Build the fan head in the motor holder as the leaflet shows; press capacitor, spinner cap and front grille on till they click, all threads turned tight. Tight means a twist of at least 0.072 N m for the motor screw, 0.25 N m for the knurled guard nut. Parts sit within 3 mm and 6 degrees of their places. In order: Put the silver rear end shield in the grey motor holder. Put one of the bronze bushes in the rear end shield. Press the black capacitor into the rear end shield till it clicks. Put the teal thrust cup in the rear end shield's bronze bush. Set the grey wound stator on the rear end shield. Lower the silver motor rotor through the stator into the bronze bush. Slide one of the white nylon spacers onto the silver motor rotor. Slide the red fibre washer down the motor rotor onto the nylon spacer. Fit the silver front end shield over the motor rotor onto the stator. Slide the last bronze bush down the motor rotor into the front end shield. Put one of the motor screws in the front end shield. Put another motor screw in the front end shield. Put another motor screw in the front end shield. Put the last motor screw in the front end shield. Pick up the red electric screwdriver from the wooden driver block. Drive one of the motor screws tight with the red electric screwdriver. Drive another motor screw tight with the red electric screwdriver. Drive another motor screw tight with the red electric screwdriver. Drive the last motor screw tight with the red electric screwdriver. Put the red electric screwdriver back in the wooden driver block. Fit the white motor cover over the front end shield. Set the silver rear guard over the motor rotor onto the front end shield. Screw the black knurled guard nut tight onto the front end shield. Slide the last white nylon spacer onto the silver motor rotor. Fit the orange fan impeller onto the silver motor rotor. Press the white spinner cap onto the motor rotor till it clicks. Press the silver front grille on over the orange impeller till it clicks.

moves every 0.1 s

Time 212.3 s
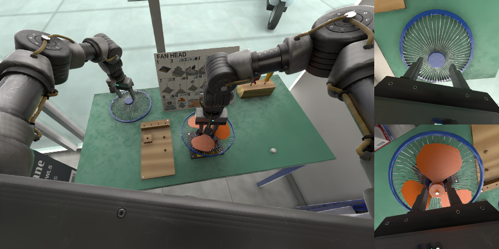C558 R525644329500600500400500502048e578547324 L422660389500600500402500519066e414562334

R500500500
R500498500
R500493500
R501488500
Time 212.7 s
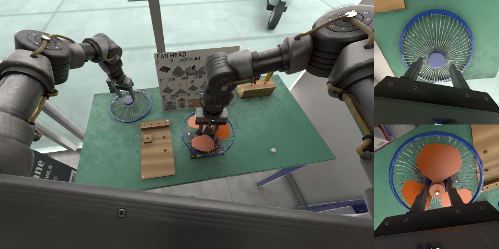C558 R524643329500600500400500502047e579546324 L422660389500600500402500519066e414562334

R501484500
R501483500500500500491
R504488499500501500500
R510495498500503500500
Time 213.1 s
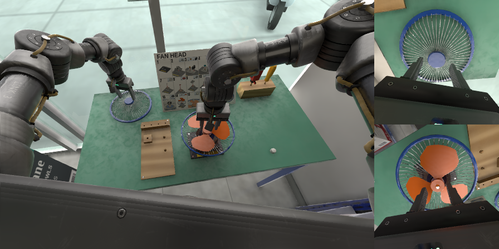C558 R525637329500600500400500502045e580541323 L422660390500600500402500519066e414562334

R521499497500506500500
R531500497500508500500
R542500495499511500500e538497491
R550501494499514500500e546496487
